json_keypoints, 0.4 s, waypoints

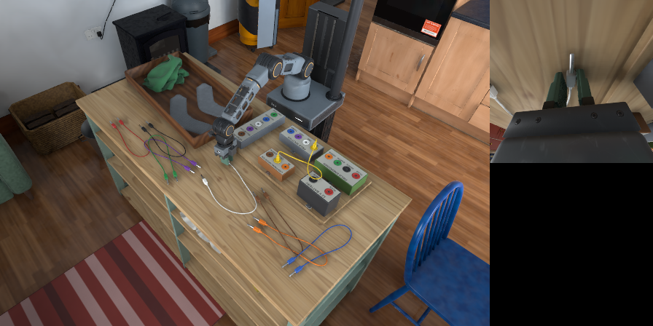R 648 72 17, -1 7 -100, -99 -12 0, 20. Base. Camera 1367 851 1171, -49 -46 -74, -69 72 1
{"arm": {"points": [649.1, 63.9, 137.2, 668.1, 74.4, 17.5, 628.5, 69.5, 17.4]}, "base": [0.0, 0.0, 0.000]}

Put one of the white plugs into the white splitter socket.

{"arm": {"points": [641.1, 127.8, 131.8, 667.3, 80.1, 23.1, 627.8, 75.4, 22.9]}}
